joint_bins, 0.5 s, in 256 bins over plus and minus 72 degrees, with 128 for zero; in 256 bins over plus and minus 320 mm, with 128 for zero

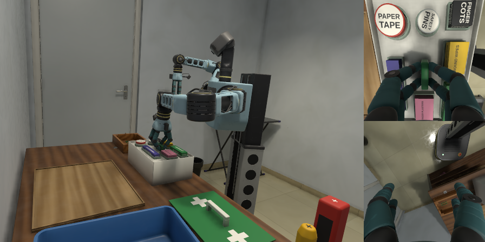R joints 45 133 -22 126 -48 95 104, 264 -395 327, 0 0 -100, 0 100 0, 112, tips 19 -66 131, 19 66 131, -19 66 131, -19 -66 131. L joints 88 56 -93 131 -95 81 -79, 365 136 117, 5 -10 -99, -90 -43 0, 7, tips 19 13 130, 19 -11 131, -19 -11 131, -19 13 131. Torso joints 651. Base. Camera 392 1158 439, -12 -97 -19, -99 10 8

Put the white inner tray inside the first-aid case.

128 128 128 128 128 128 128 255 128 128 128 128 128 128 128 128 128 128 128 128 129 127 123 127 126 125 128 0 128 128 128 128 128 128 128 128 128 128 128 128 128 128 128 128
